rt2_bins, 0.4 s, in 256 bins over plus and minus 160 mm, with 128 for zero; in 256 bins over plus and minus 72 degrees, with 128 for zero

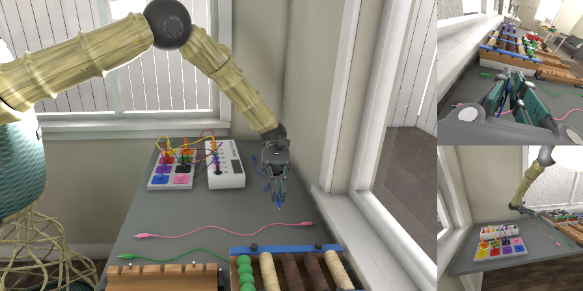R 798 -378 118, -41 -83 -37, -89 45 -1, 11. Camera 391 -962 574, 34 85 -41, 93 -38 -2

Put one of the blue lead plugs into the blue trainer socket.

0 122 164 207 140 122 141 255
